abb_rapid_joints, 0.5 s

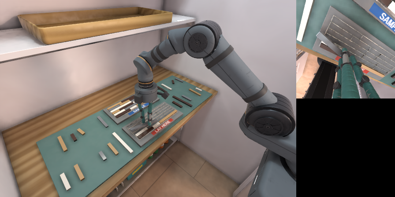R joints 0 -11 48 84 -14 65 -81, 608 87 73, -12 2 -99, 95 -30 -12, 24. Torso joints 750. Camera 256 472 612, 54 -58 -61, -71 -70 4
MoveAbsJ [0.2,-10.9,47.9,83.6,-14.4,64.5,-81.2], vmax, fine, tool0;
g_MoveTo 24.1;
Set_torso [750.4];

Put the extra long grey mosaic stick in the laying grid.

MoveAbsJ [7.2,-10.2,49.9,83.3,-18.4,65.3,-102.3], vmax, fine, tool0;
g_MoveTo 18.6;
